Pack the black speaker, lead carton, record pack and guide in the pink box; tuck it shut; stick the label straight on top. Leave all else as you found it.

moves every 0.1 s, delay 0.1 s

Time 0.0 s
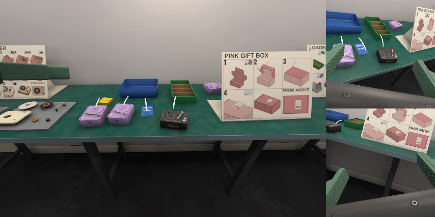C534 R621561250477507597588460524110e593615167 L448518309552529580585488449110e356529232

hold
R500498500e500497496 L500498500
R500494500e501488488 L500493499e500492497
R500488499e501480483 L500488499e500485495
R500483499e501475483 L499483499e500478494
R500478500501500500500e503471484 L499478499e500472493
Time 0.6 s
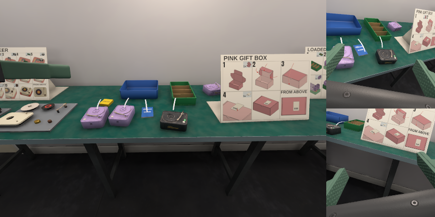C534 R621561251477507597588460524110e593614164 L449518310552528580585488449110e356530232

R500475500e506470485 L500475500501500500500e501469492
R500476500e506472488 L500475500e502469493
R500478500e505475491 L500477500e502471494
R500480500e503478493 L500481500e501475495
R500481500e503478494 L500482500e501475495
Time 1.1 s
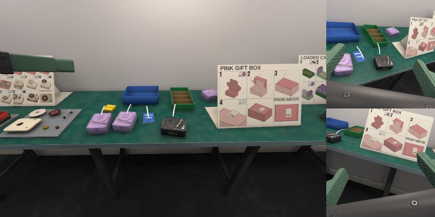C534 R622559254477506597588460523110e597609160 L449516313552528581585488449110e357523231

R500482500e502479495 L500482500e501476495
R500481500e503479495 L500480500e501475495
R500481500e503479495 L500481500e501475496
R500481500e503479495 L500481500e501476496
R500481500e502479496 L500481500e501476496
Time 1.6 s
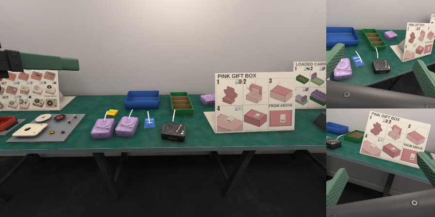C534 R622559257477506597588460523110e599608160 L449516316552528581585488449110e358520231

R500480500e503478496 L500480500e502474495
R500480500e503478496 L500481500e502474494
R500481500e502479496 L500481500e502474495
R500481500e502478496 L500480500e502473494
R500481500e502478496 L500481500e502473494
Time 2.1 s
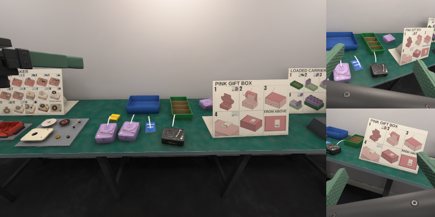C534 R622560260477506597588459523110e601607161 L450516319552528581585488449110e360517231

R500480500e502477495 L500481500e503471494
R500483500e500478495 L499484501499500500500e502472494
R500489500e498480495 L500489501e502475495
R500496501499500500500e499487495 L500496501e502483496
Re501494497 L500500501
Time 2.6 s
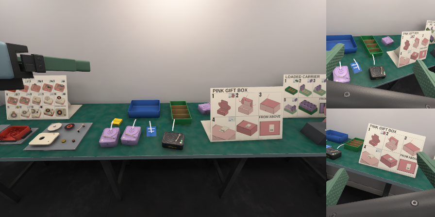C534 R623563264477507597588460524110e601607161 L450520323552528580585488449110e361514232

hold
hold
hold
hold
R497502505501498495500 L497501501500499500500
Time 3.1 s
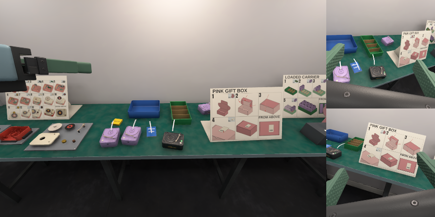C534 R623563264477507597588460524110e601607161 L450520323552528580585488449110e361514232

R494506510502497489500 L494504503499498500500
R490509516502495482500 L490508505499497500500
R487511520503493477500 L487510507499497500500
R484513523504492473500 L486511508499496500500
R482514523505491470500 L485513508499495500500
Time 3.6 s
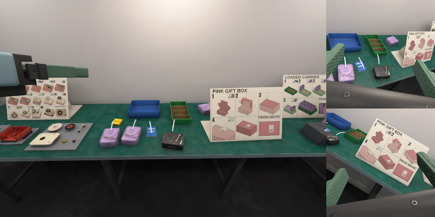C534 R618568272471511595569434529110e604608165 L445524326549530582587487453110e360517232

R481514523506490469500 L485515507498495500500
R481513522506490470500 L486515507498496500500
R480513522507490469500 L486516508498496501500
R479513521507489469500 L487517507498496501500
R480512518507489470500 L488517507498496500500
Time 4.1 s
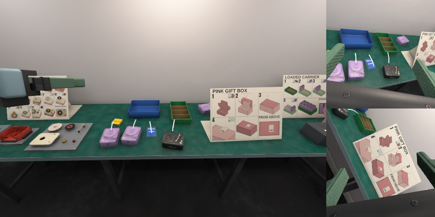C534 R607575285462519590514405526110e610609174 L437533330541533585591486461110e357525233

R480511517508488470500 L489518506498496500500
R480511516509488470500 L489519506498496501500e497519505
R480511516509488470500 L490519506497496501500e497516504
R480512515509487470500 L491520506497496500500e500503501
R481512513509487471500 L493521505497497500500e501496499
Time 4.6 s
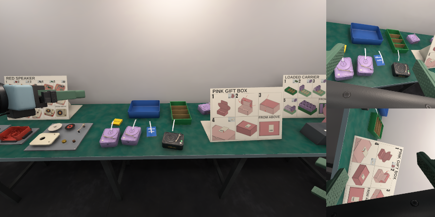C534 R594583295455531584449414504110e618605183 L431544334534538586594485469110e356535235

R482511511510487471500 L494520504498497501500e500499500
R482511511510486470500 L494521505498497501500e499507503
R483511510510486471500 L494522504497497501500
R484511509511486471500 L495521504497497501500
R486511508511485471500 L496521503497497501500e499524508
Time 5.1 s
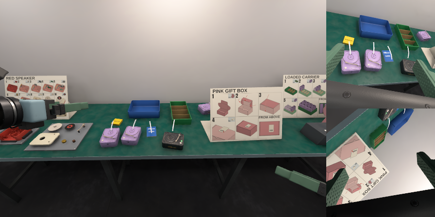C534 R584589301454540579414457471110e626599189 L428556336529542586596485475110e355538237

R487511507510485471500e510491507 L496521503498496501500e499532509
R488511507510486471500e512487513 L497521503498497501500e501533509
R489511507511485470500e515483514 L499523503497497501500e502531508
R491511505510485471500e514484513 L501523502497497501500e504530509
R493509505510485471500e511484513 L503519502498498501500e505528508
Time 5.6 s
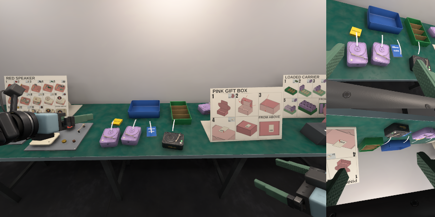C534 R578595305457550575419516443110e633591197 L427568338523547585597486482110e356555242

R494510505510484471500 L505521501497499501500
R495509505510484471500 L507521501497499501500
R496509505510484471500 L509520501498499501500
R497508506510484471500 L510519500498499501500
R497507506509484471500 L512518500498499502500
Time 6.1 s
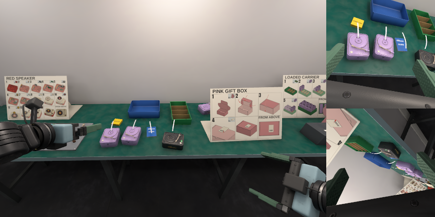C534 R575600307464557574458560432110e637585203 L431579338520551584598487484110e359567246

R498506506509484471500 L514517500498500502500
R498505506509484470500 L516516499498501502500
R498503507509484470500 L516515498498501502500
R498501507508484470500 L517513498498501502500
R498500508508484470500 L518512499498501502500
